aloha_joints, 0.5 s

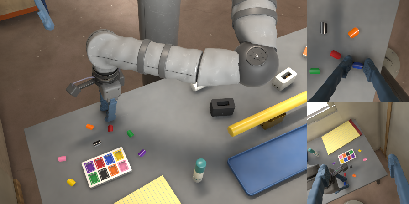R joints 52 44 -32 136 97 -107 -107, 497 -116 326, 57 47 -68, 54 -83 -13, 124. L joints 65 26 -90 109 -149 100 12, 437 28 15, 8 -7 -99, -66 -76 0, 25. Camera 850 371 802, -52 -24 -82, -41 91 -1
[1.138, 0.447, -1.566, 1.895, -2.605, 1.743, 0.212, 0.20, 0.906, 0.761, -0.564, 2.371, 1.693, -1.871, -1.865, 1.00]

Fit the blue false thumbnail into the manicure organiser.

[1.148, 0.449, -1.562, 1.903, -2.599, 1.753, 0.211, 0.15, 0.906, 0.761, -0.564, 2.371, 1.693, -1.871, -1.865, 1.00]
